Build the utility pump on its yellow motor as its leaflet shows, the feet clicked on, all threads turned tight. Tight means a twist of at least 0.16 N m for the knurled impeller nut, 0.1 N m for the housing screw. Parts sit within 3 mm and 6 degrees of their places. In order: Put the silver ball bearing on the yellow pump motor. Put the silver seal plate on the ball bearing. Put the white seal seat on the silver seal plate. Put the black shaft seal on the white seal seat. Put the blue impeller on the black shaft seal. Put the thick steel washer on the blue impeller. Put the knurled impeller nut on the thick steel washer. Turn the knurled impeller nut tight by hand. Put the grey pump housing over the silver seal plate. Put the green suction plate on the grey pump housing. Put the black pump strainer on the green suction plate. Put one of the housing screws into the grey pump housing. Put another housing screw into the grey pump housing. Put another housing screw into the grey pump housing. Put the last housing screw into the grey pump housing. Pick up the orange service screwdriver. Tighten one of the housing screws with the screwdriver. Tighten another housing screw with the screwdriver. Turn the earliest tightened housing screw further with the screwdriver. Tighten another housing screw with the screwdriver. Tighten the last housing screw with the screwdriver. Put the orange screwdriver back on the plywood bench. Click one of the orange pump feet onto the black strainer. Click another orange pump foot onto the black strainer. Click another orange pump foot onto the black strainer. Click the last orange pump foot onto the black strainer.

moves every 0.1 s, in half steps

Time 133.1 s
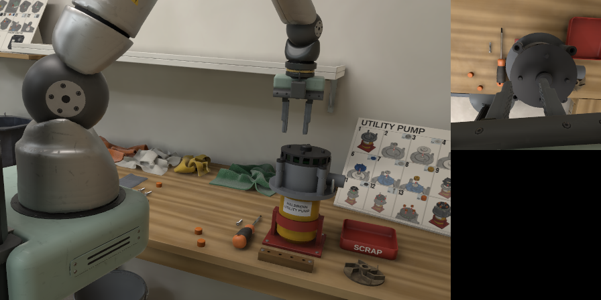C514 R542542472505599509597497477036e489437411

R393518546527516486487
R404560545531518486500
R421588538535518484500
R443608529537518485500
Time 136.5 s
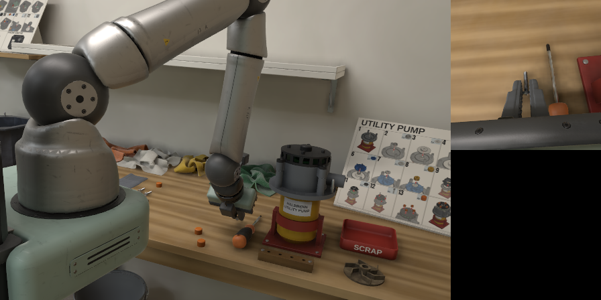C514 R516603484523575562593503462010e508471443

R479428464507520526500
R479406450508530538500
R483396446510536546500
R492398450510538551500
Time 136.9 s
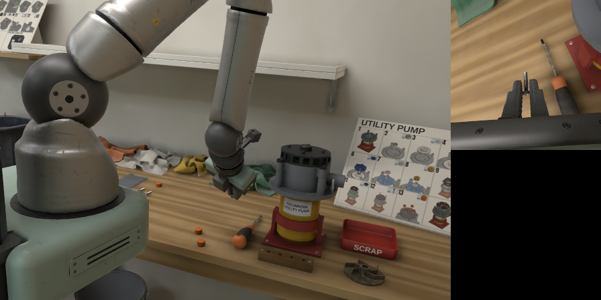C514 R512583474516576563576531443010e505452422

R501414459508534546500
R507436470506528538500e477458395
R509448478505524531500e484474407
R509450478505524531500e490486397
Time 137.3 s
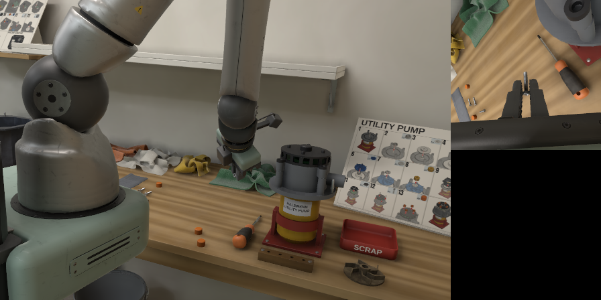C514 R513570468509577563554550432010e500441397

R510452477502524530500e501500383
R512458480501522529500e516526366
R514462484502520526500
R517460485502520526500
